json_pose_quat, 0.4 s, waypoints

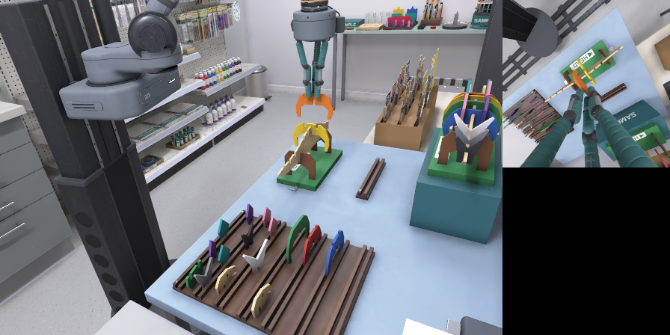R 557 140 1044, -1 -1 -100, 12 99 -1, 11. Base. Camera 696 -759 1342, -31 81 -49, 95 30 -9
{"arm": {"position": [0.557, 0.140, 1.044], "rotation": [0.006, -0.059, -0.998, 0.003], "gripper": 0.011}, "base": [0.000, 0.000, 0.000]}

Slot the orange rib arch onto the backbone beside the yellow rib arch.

{"arm": {"position": [0.552, 0.178, 0.992], "rotation": [0.006, -0.115, -0.993, 0.000], "gripper": 0.000}}
